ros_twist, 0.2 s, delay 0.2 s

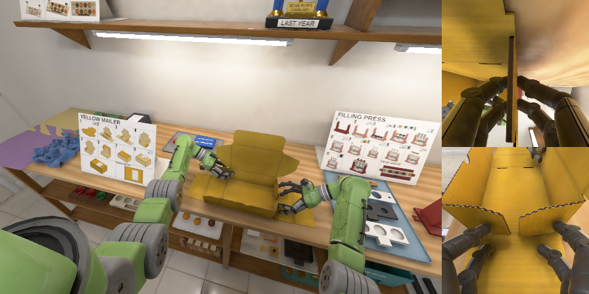R 550 -130 34, -1 79 -62, 100 1 0, 81, tips 19 -38 143, 18 58 148, -18 39 149, -18 -43 154. L 626 113 44, -5 -87 -49, 100 -5 -1, 0, tips 18 6 145, 18 -6 146, -18 -5 146, -18 7 146. Base. Camera 115 21 674, 72 19 -67, 26 -97 0

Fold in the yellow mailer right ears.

right_twist: {linear: {x: -0.001, y: 0.101, z: 0.002}, angular: {x: 0.00, y: 0.00, z: 0.00}}
right_gripper: {position: 0.086}
right_thumb: {thumb_x: -0.010, thumb_y: -0.028, thumb_z: 0.003}
right_index: {index_x: 0.000, index_y: 0.000, index_z: 0.000}
right_middle: {middle_x: 0.000, middle_y: 0.000, middle_z: 0.000}
right_ring: {ring_x: 0.000, ring_y: 0.005, ring_z: 0.000}
left_twist: {linear: {x: 0.000, y: 0.002, z: 0.000}, angular: {x: 0.00, y: 0.00, z: 0.00}}
left_gripper: {position: 0.000}
left_thumb: {thumb_x: 0.000, thumb_y: 0.000, thumb_z: 0.000}
left_index: {index_x: 0.000, index_y: 0.000, index_z: 0.000}
left_middle: {middle_x: 0.000, middle_y: 0.000, middle_z: 0.000}
left_ring: {ring_x: 0.000, ring_y: 0.000, ring_z: 0.000}
cmd_vel: {linear: {x: 0.000, y: 0.000}, angular: {z: 0.00}}
